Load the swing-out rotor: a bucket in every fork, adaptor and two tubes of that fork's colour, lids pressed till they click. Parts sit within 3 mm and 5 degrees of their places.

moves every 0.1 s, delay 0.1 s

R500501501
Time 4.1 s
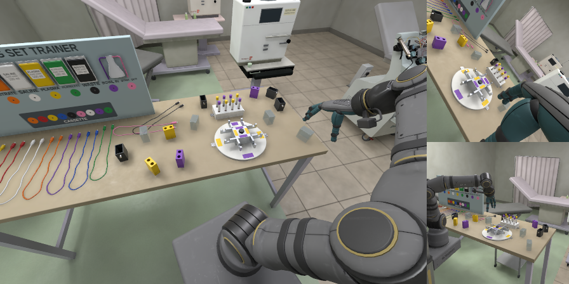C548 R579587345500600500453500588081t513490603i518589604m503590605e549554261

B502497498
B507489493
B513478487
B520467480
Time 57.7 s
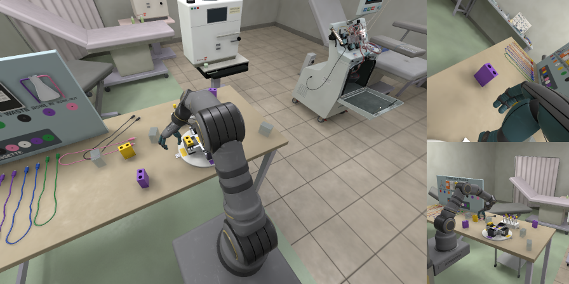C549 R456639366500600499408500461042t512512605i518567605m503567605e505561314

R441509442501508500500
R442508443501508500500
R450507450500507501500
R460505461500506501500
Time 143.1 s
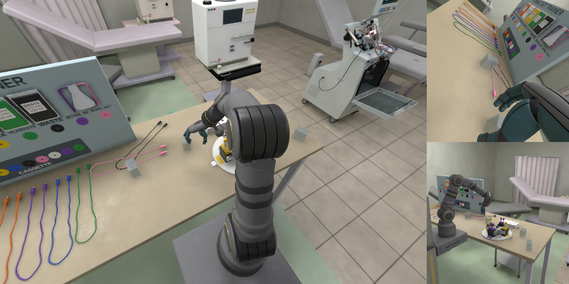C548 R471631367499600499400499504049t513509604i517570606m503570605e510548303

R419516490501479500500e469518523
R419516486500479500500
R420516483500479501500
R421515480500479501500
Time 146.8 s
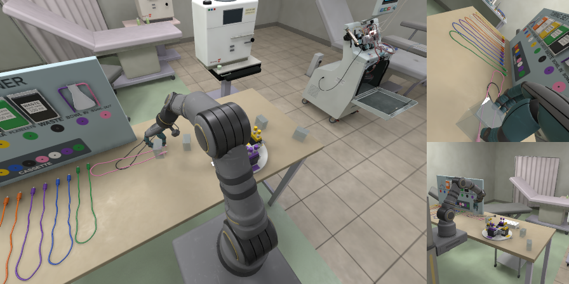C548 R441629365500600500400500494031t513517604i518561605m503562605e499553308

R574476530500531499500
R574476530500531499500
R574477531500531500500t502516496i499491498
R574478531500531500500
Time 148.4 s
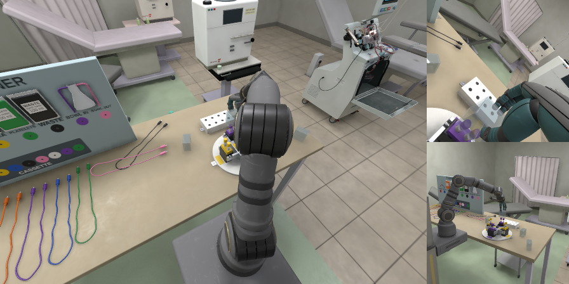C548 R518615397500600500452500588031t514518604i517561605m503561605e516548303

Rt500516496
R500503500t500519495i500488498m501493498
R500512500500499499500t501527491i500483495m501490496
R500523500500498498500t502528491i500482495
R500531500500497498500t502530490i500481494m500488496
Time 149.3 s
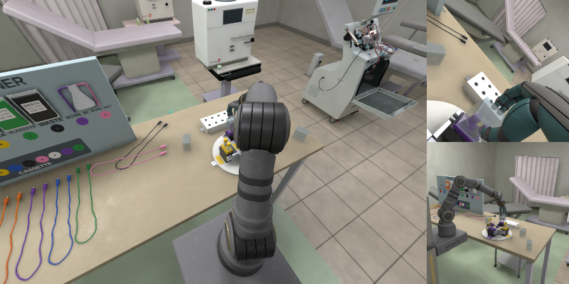C548 R518625397502600500449501586030t512518604i519560605m504561605e516549306

hold
hold
R500504501500503500500
R500507501500506500500
R500511501
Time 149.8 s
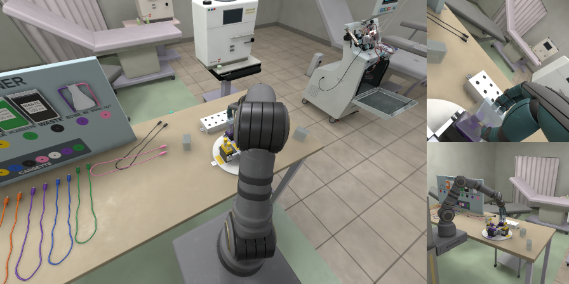C548 R518627397502600500451501587030t512518604i519560605m504561605e516549306

R500513500
R500513500
R500512500
R500511500
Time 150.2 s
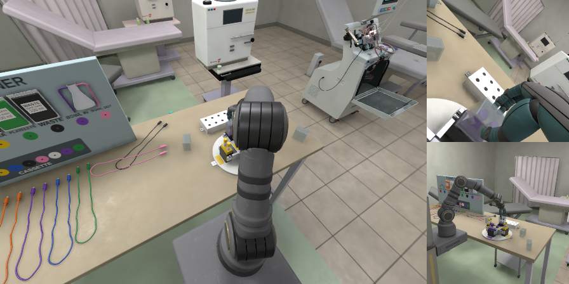C548 R518630397502600500454501589030t512518604i519560605m504561605e516550307

R500510500t504530489i498482495
R500512500e496503505
R500514500e496503505
R500514500e497503505
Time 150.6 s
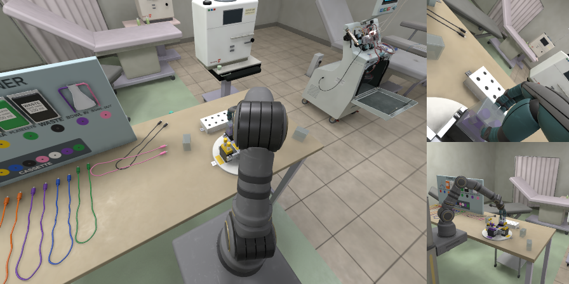C550 R522637394502600500454501589030t512518604i517560605m504561605e520556304

R500515500
hold
hold
hold
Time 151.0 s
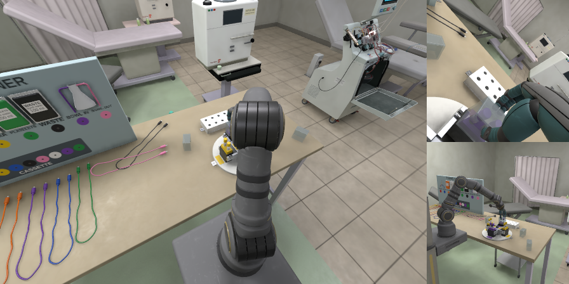C550 R522637394502600501454500589030t513518604i517560605m504561605e519556305

R500507500
R500502500t502523493i500486496m500492498
R500500500t501508498i500495499m500497499
R500500501t500499500i500501500m500501500
Rt500499500i500501500m500501500
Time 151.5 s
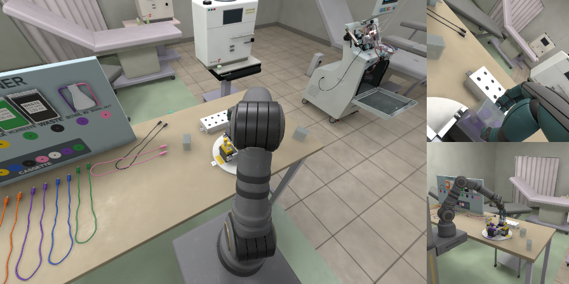C548 R518631397502600500454501589032t512517604i517561605m503561605e515550307

Rt500499500i500502500m500502500
Rt500499500i500502500m500502500
Rt500494500i500506500m500505500
R500501500t500490500i500508500m500508500
Rt500492500i500506500m500506500
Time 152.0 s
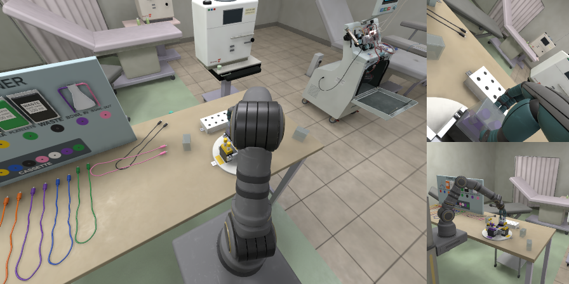C548 R518631398502600500454501589044t512511604i517567605m503567605e515550307

Rt500496500
Rt500501500i501500500m500500501
R500494500i501500500m500500501
R500484500m501500500
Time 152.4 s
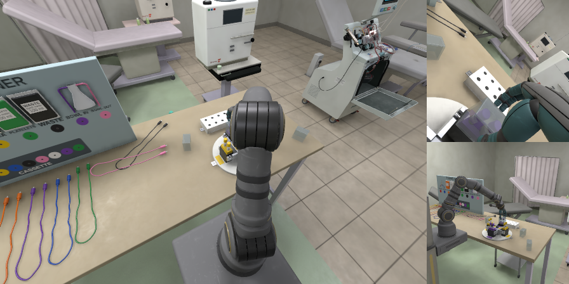C548 R518631397502600500454501589050t512508604i517570605m503570606e515550307

R494477499500496500500m500500499
R483478497500490500500
R467488495500480500500
R450501492500471501500
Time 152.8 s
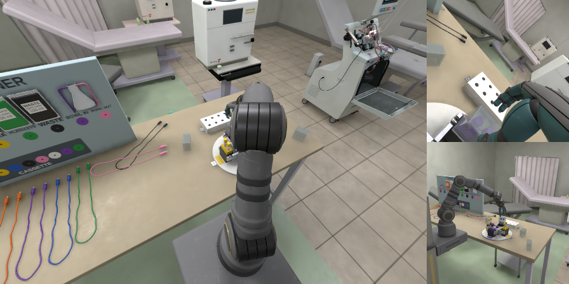C548 R514624397502600500446501584049t512509604i518570605m503570605e514549305

R438514490499463501500
R431524489499459501500
R428529489500457501500
R427533489500457501500
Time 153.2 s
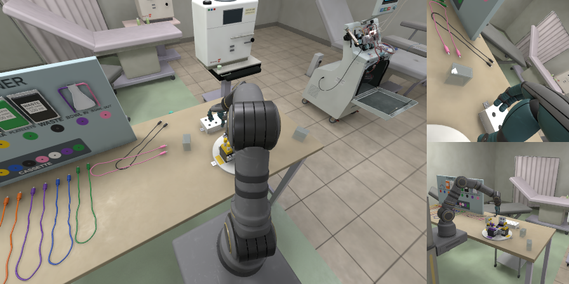C548 R496628394502600500420502559049t512509604i518570605m503570605e513550308

R428533489500457501500
R429531489499458501500
R438525490499463501500
R452518492499471501500
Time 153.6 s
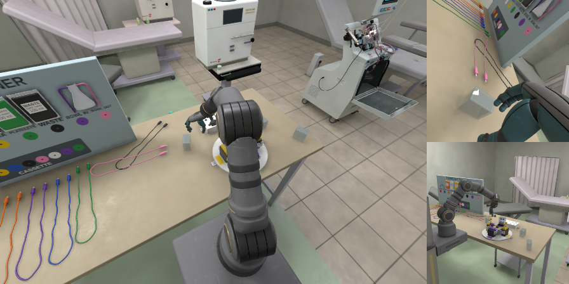C548 R473638390501600500401501516049t512509604i518570605m503570605e508557317

R469510494500481501500
R484505497500490501500
hold
hold
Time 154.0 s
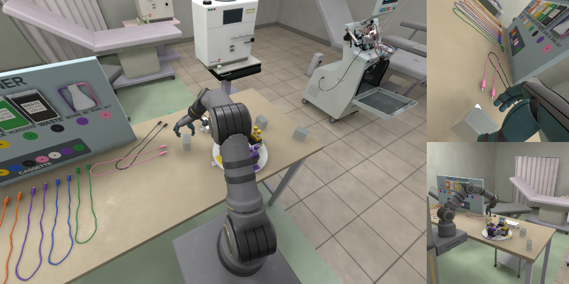C548 R463641389500600500400500494049t512509604i518570605m503570605e504563323

hold
R500503500
R501509500
R502517500
R502522500
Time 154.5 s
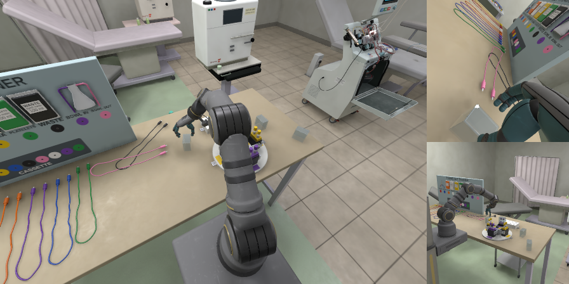C548 R462642389500600500400500494049t512509604i518570605m503570605e504564324

R501522500t500503500i500497500m500498500
R501517500t500509500i500491500m500492500
R501511500t500512500i500488500m500488500
Rt500512500i500489500m500488500
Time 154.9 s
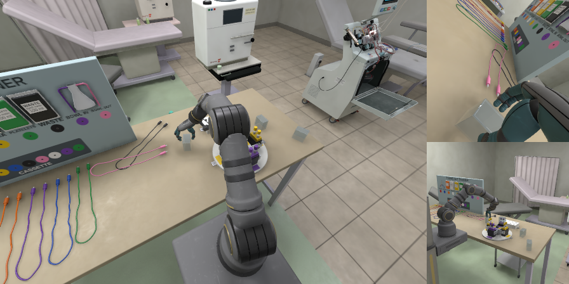C548 R463648389500600500400500494044t512511604i518567605m503568605e504566325

Rt500501500i500499500m500501500
R500502500t501507499i499497499m500501499
Rt502513497i499493498m500499499
Rt502515497i499491498m500496499
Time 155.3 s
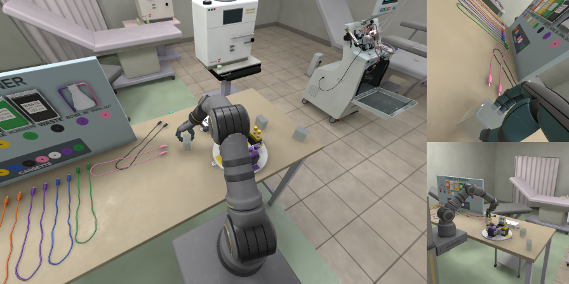C548 R463649389500600500400500494034t512516605i518562605m503563605e504566326

Rt501516497i500488498m500494499
R500495500m500494499
R501484500
R506468500500503500500
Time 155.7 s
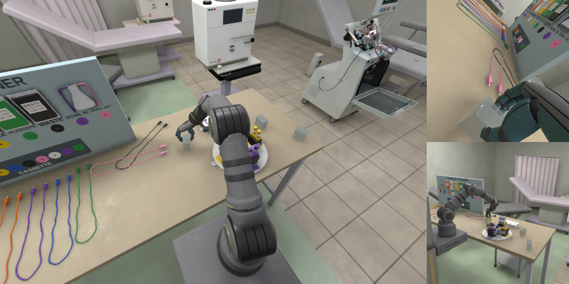C548 R463648389500600500400500494031t512518605i518561605m503562605e504566325

R514451499500506500500
R527442498500512500500
R541441496500517500500
R554448493500523500500
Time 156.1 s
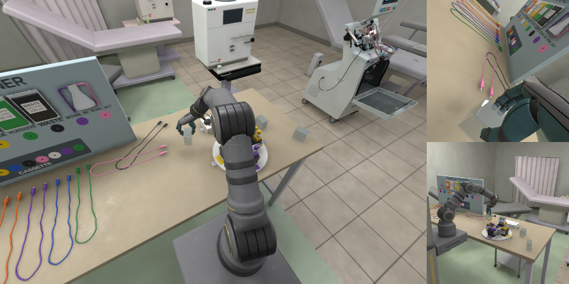C548 R468633388500600500400500502031t512517605i518561605m503562605e508557317

R562456490500527500500
R568464486499529500500
R571471482499531500500
R572477478499531500500
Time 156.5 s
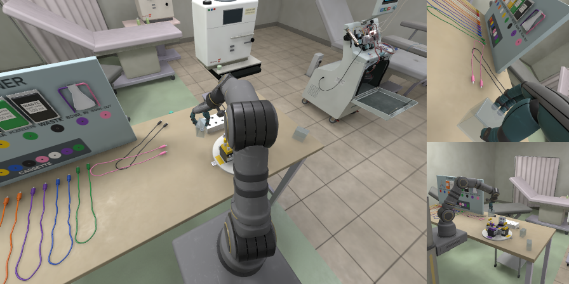C548 R485620386500600501404500527031t512517605i518561605m503562605e513550307

R572481474500532500500
R572486470500532500500
R572490467500532500500
R570496464499531500500
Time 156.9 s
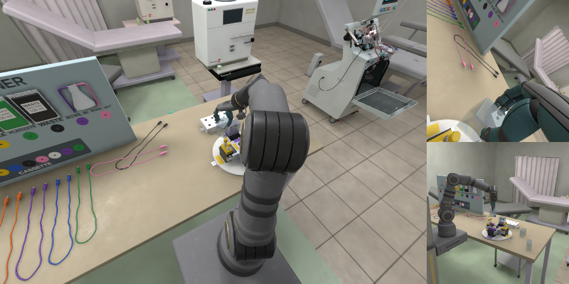C548 R511612377500600501422499562031t512517605i518561605m503562605e518543287

R566502463499530500500
R557509466499525500500
R543513473499519499500
R527513482500512499500
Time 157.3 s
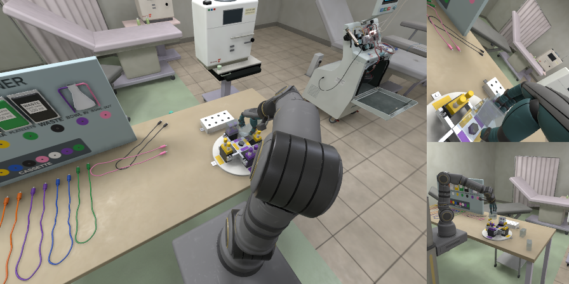C548 R532613365499600500445499584031t512517605i518561605m503562605e519542276

R514509491
hold
hold
R500501500499500500500
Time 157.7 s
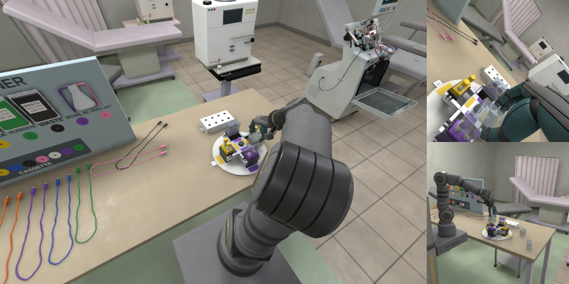C548 R537615362500600501452499588031t512517605i518561605m503562605e519542274

R499501500
hold
hold
R500513501500501500500t502519495i499487497m500494499
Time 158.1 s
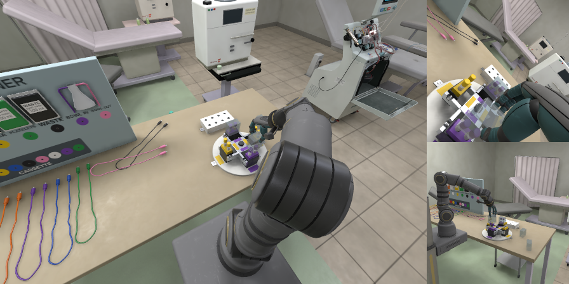C548 R537615362500600500452500588031t512517605i518561605m503562605e519542274

R500525501t503528490i499482494m501491497
R499533501t503529490i499481494
R499532501500501500500t503530489i499479493m500489496
R500523501m500489497
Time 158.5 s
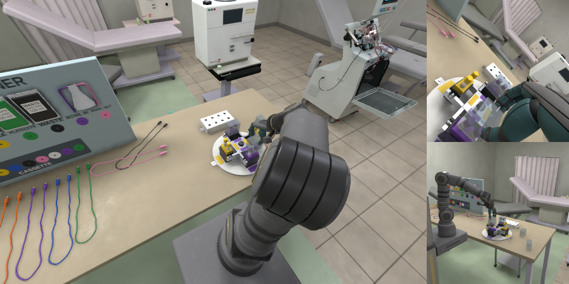C548 R537621362500600500453500588030t512518604i518561605m504561605e520542277

hold
R500506500
hold
hold
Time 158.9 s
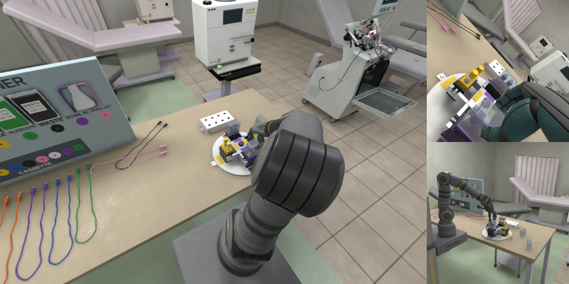C548 R537626362500600500453500588030t512518604i517561605m503561605e520542279

hold
R500504500501498499500
R500507499501497499500
R500511499
R500513500
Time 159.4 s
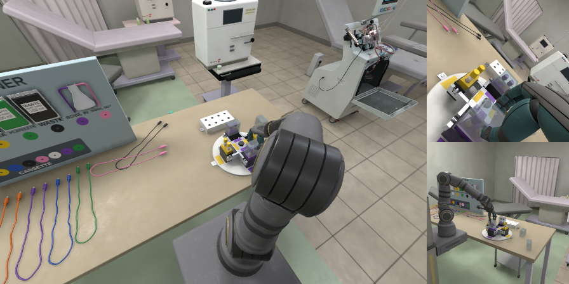C548 R536627362500600501452500588030t512518604i517561605m503561605e520542280

R500513501
R500513501
R500511500
R500510500
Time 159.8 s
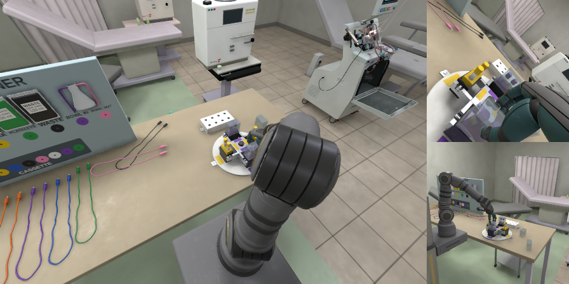C548 R536631362501600501451500587030t512518604i517560605m503561605e520543282

R500512500
R500513500
R500514500
R500514500
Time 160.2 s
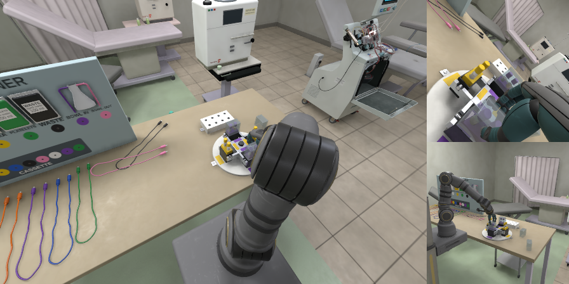C550 R540637358501600502451499587030t512518604i517560605m503561605e524548279

hold
R500513500
hold
hold
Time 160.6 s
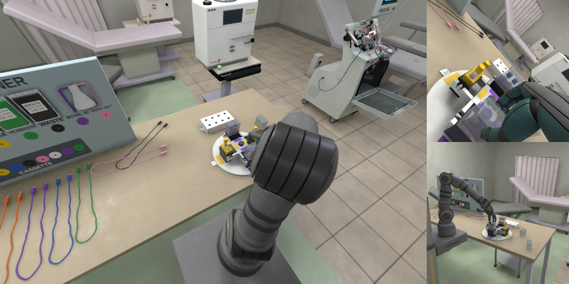C550 R540637359501600502451499587030t512518604i517560605m503560604e525548280

hold
R500507500
R500501500t502524493i500485496m500493498
R500500500t501508498i500495499m500497499
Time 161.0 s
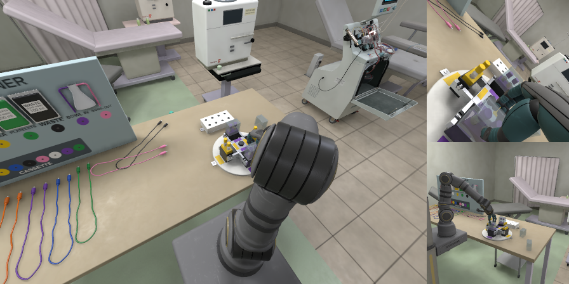C550 R540637359501600502451499587030t512518604i517560605m503560604e525548279

R500499500t500499500i500501500m500501500
Rt500499500i500501500
Rt500498500i500501500m500502500
Rt500498500i500502500m500502500
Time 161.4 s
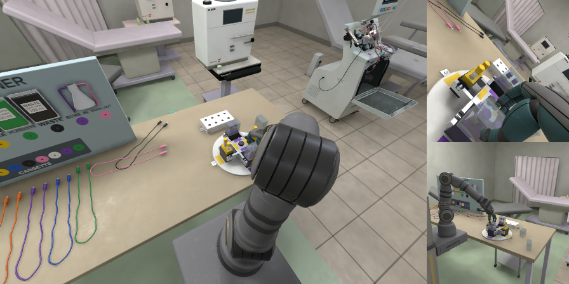C548 R536631362501600501451500587035t512515604i517562605m503562605e520543282

Rt500494500i500506500m500506500
Rt500492500i500510500m500508500
Rt500494500i501507500
Rt500497500
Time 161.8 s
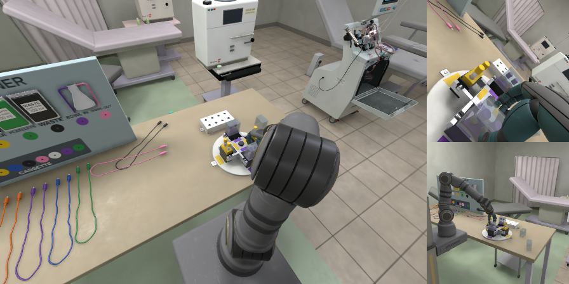C548 R536631362501600501451500587047t512509604i517569605m503568605e520543282

hold
R500496500
R500487500
R505481503500502500500t500501500i500499500
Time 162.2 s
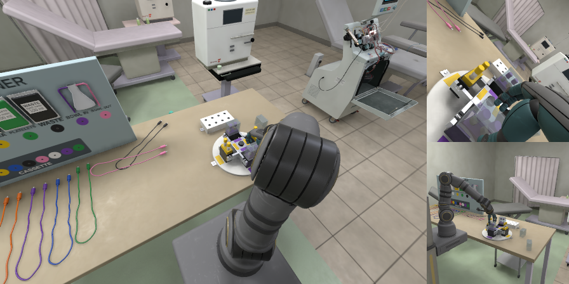C548 R536629362501600501451500587051t512507604i518571605m503571605e520542281

R513481508500505500500
R526487518500511500500
R541496527500518500500
R554504535500524500500
